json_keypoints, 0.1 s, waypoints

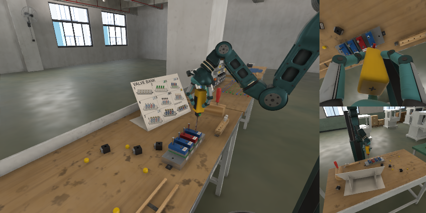R 438 32 224, 3 -1 -100, -82 -57 -1, 42, tips 0 -28 152, 27 15 152, -25 14 152. Base. Camera 224 733 493, 49 -79 -38, -85 -53 1
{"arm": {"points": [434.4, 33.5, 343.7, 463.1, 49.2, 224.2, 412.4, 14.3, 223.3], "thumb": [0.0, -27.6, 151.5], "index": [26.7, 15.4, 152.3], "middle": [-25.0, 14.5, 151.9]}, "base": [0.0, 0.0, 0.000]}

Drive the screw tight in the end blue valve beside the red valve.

{"arm": {"points": [433.4, 33.5, 336.7, 455.7, 44.6, 217.0, 417.1, 17.7, 216.5], "thumb": [0.0, -4.6, 142.0], "index": [-2.9, -1.9, 136.1], "middle": [2.0, -0.6, 137.3]}, "base": [-0.5, 0.0, 0.000]}
